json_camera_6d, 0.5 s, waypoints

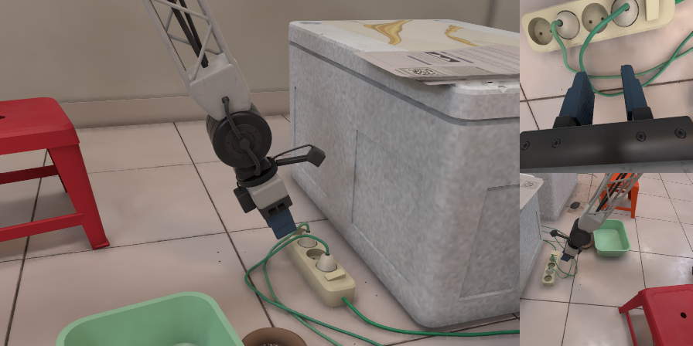R 35 86 889, 37 80 47, 30 38 -88, 33. Camera 548, 2 -92 -39
{"arm": {"position": [0.035, 0.086, 0.889], "rotation": [0.880, -0.464, 0.100, 0.298, 0.376, -0.877], "gripper": 0.033}}

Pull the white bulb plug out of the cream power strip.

{"arm": {"position": [0.104, 0.100, 0.893], "rotation": [0.673, -0.730, -0.116, 0.266, 0.386, -0.883], "gripper": 0.033}}
